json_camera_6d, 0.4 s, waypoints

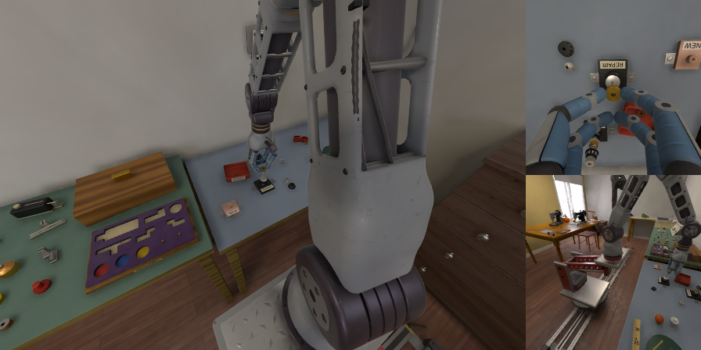R -7 -40 673, 0 71 71, -87 35 -35, 17, tips 18 -16 146, 18 17 146, -18 8 144, -18 -8 144. Base. Head -31 45. Camera 549, 0 -71 -71
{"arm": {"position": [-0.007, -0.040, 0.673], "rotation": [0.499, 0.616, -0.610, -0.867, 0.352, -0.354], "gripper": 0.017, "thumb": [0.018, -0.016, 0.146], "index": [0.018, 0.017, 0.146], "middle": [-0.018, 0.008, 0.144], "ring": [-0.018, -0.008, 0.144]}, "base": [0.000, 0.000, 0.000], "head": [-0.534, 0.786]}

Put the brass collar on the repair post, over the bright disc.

{"arm": {"position": [-0.006, -0.036, 0.678], "rotation": [0.506, 0.612, -0.607, -0.862, 0.357, -0.359], "gripper": 0.002, "thumb": [0.018, -0.011, 0.145], "index": [0.018, 0.009, 0.144], "middle": [-0.018, 0.008, 0.143], "ring": [-0.018, -0.008, 0.144]}, "base": [0.000, 0.000, 0.000], "head": [-0.535, 0.784]}
